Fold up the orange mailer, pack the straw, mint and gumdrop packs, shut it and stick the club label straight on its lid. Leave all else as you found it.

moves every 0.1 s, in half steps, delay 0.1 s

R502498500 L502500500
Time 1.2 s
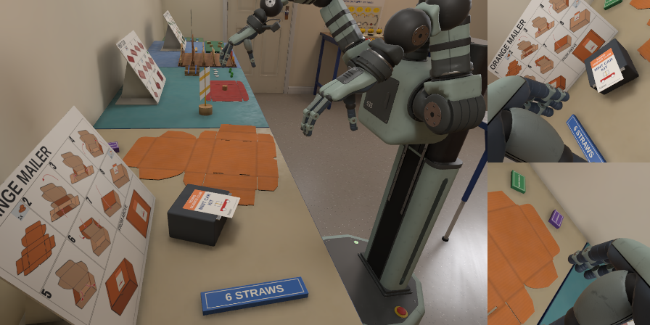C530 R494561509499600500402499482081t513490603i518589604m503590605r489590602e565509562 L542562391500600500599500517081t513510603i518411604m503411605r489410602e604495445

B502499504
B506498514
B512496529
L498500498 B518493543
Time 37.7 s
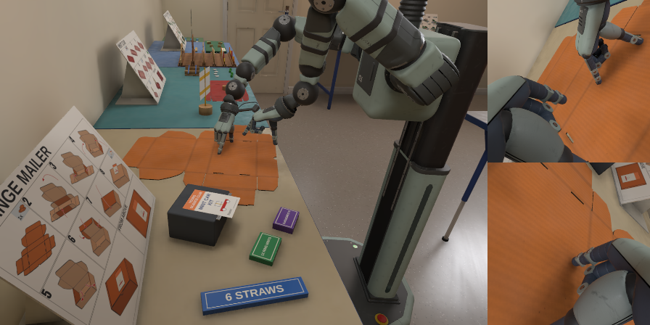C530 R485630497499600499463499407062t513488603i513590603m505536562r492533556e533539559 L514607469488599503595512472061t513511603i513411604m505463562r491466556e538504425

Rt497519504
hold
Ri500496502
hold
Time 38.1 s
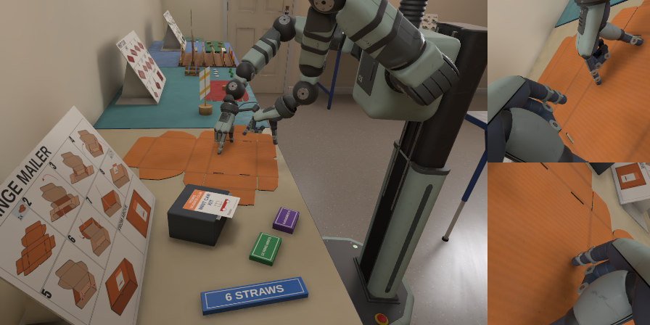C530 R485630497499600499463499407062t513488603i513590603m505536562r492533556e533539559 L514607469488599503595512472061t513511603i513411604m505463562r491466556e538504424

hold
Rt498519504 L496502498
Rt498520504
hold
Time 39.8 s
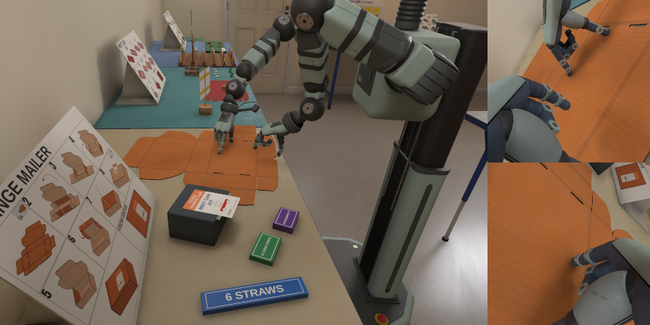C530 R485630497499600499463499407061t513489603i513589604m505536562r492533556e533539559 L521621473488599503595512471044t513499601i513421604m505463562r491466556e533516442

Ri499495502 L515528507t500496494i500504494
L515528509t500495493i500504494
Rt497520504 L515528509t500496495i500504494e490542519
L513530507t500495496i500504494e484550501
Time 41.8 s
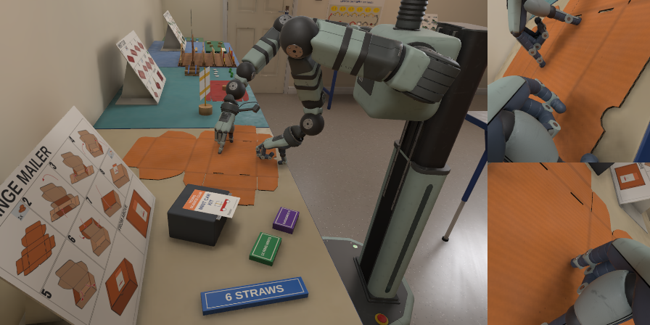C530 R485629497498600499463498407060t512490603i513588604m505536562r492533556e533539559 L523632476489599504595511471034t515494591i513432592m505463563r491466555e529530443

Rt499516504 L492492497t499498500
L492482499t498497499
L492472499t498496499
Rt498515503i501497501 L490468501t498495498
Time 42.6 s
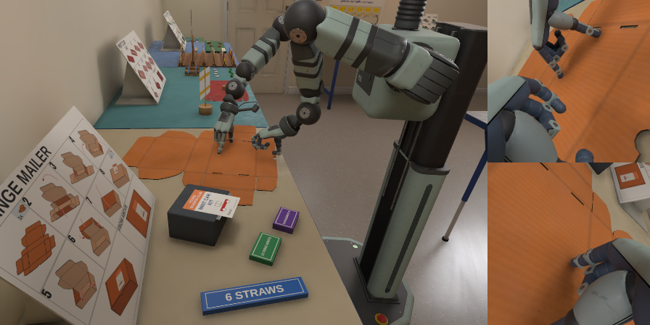C530 R484629497499600499463499407060t513489603i513588604m505536562r492533556e533539559 L518622476488599504595512471029t513490591i513432592m505463563r491466555e531520438

L484482501
L492492499
Ri501499500
Ri501499500
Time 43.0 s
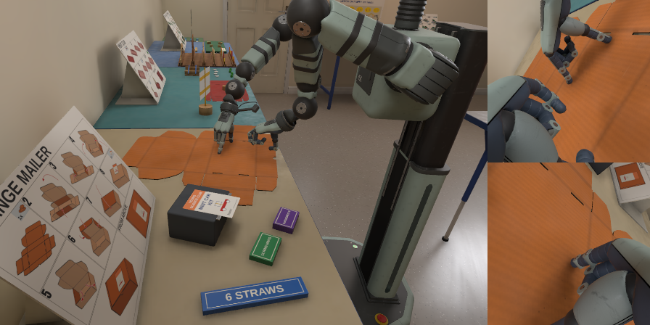C530 R484629497499600499463499407061t513489603i513588604m505536562r492533556e533539559 L516620476488599504595512471029t513490591i513432592m505463563r491466555e531517436

L500502500
Ri501500499 L524514498500502500500
Ri501501499 L556534497
Rt498516503i501501499 L558550499
Ri501502499 L538558501e492568549
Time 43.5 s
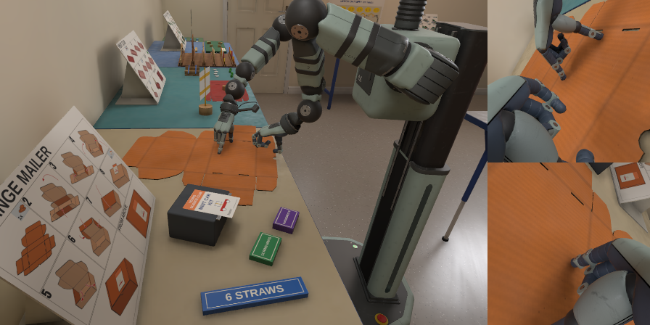C530 R484629497499600499463499407061t513489603i513588604m505536562r492533556e533539559 L524625475488599504595512470029t513490591i513432591m505463563r491466555e531524446

L514552499e490560519
Rt498515503i501502498 L500540496e494536503
Ri501502498 L496522498
Ri501503498 L496514498t500501500
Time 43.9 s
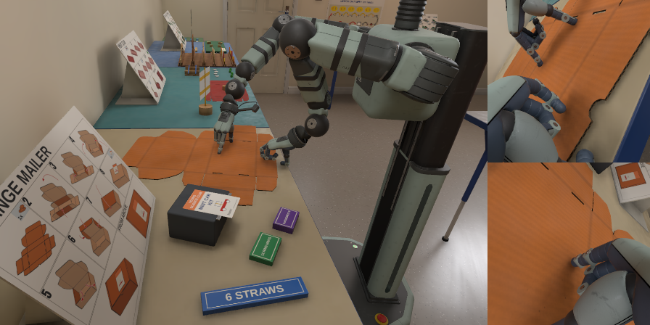C530 R484629497499600500463499407060t512490603i513589604m505536562r492533556e533539559 L527633475488599504595512470029t513489590i513432591m505463563r491466555e530532448

Rt498513503
Ri501503498
Rt499512502 Lt500502501
Ri501503498 L494512497
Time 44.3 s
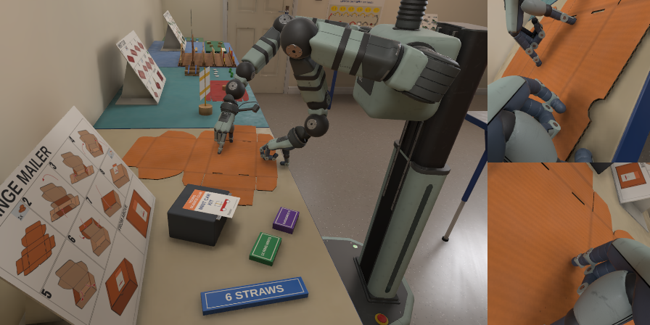C530 R485629497499600500463499407060t512490603i513590603m505536562r492533556e533539558 L527633475489599504595512470028t513489590i513432591m505463563r491466555e530531448

R504526502t499511502 L492508497t500503501
Ri501503498 L484508497
L476508496
Ri501504498 L472508496
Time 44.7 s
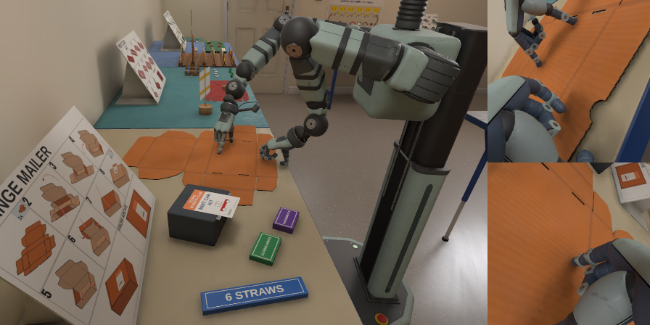C530 R485630497499600500463499407061t512489603i513590603m505536562r492533556e533539558 L525633476489599504595512470031t513491591i513432591m505463563r491466555e529530446

L472508498
L478504498t499500500
Rt499511503 L484498499
Ri502504498 L486490499t498497499
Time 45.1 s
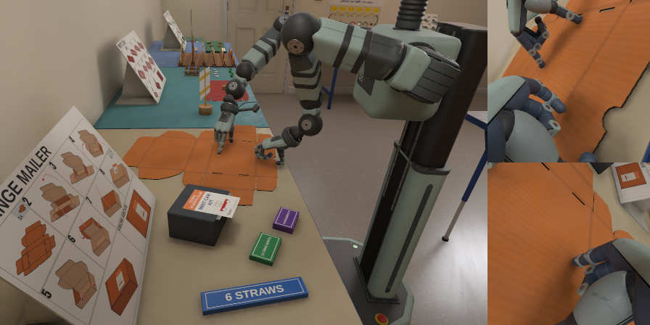C530 R485630497499600500463499407061t512489603i512590603m505536562r492533556e533539558 L522632475489599504595511470033t514493591i513432591m505463563r491466555e529528443

Ri502504498 L488480501t498496499
Rt500511503i502504498 L490472501
L490468503t499495498
L486466503t499495498
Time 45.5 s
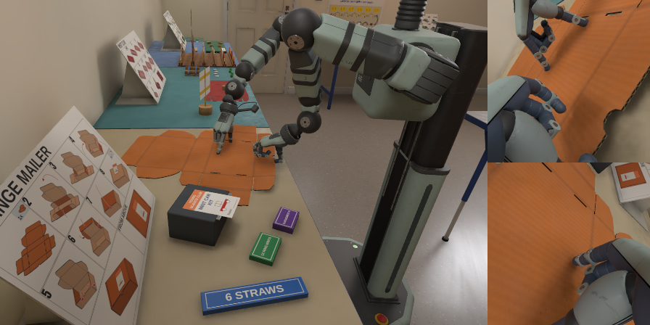C530 R484630497499600500463499407062t512489603i512591603m505536562r492533556e533539558 L521629475489599504595512470032t513493592i513432591m505463563r491466555e530524442

L482464502t499495498
Ri503502499 L478464504t500495497
Rt501511503i503502499 L473468506
L478476504
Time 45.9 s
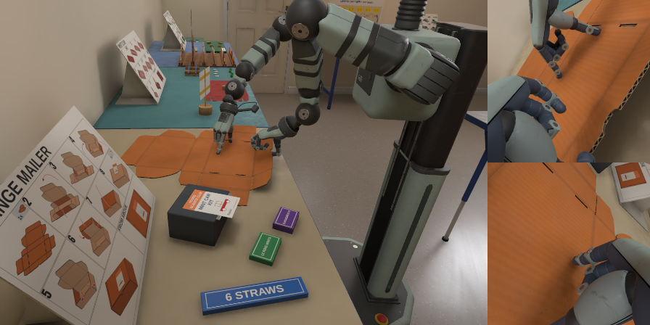C530 R484630497499600500463499407062t512489603i513592603m505536562r492533556e533539558 L518622475488599504595512470030t512490591i513432591m505463563r491466555e532517438

hold
Rt502511503i502501499
Ri502501499
Rt502512503i502501499
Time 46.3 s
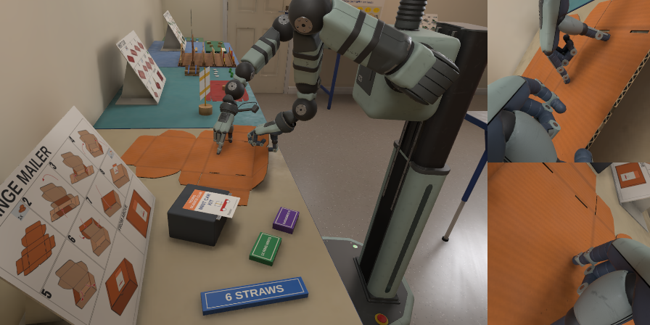C530 R484630497498600500463499407062t512489603i513592603m505536562r492533556e533539558 L516621475488599504595512470028t512488590i513432591m505463563r491466555e532516437

Ri502501499 L514506501500502500500
R510526505i502501499 L539520495500506500500t500499499e493524515
L547540494500506500500t500500499
Rt502512503 L539556495t500502500
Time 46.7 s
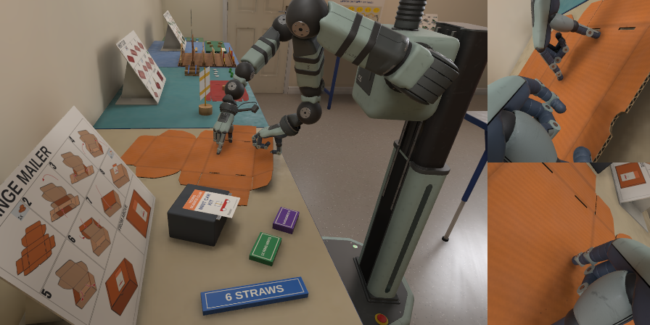C530 R484630497499600500463499407062t512489603i513591603m505536562r492533556e533539558 L522625474488599504594512467027t512487590i513432591m505463563r491466555e531521440

Ri501501499 L514550499t501503501
Rt503512503i501501499 L490530501
Ri501501499 L472510500
Ri501501499 L464500501t500501500
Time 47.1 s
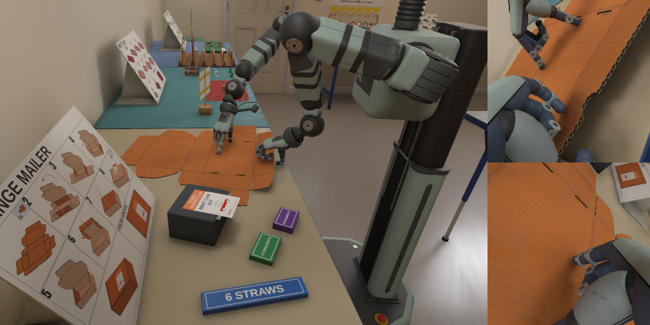C530 R484630497499600500463499407062t512489603i513591603m505536562r492533556e533539558 L521632474488599504594512467029t513490591i513432591m505463563r491466555e529527441

Ri501500499 L462478503
Ri501500499 L461452505
L453444504
L442452503e512462457
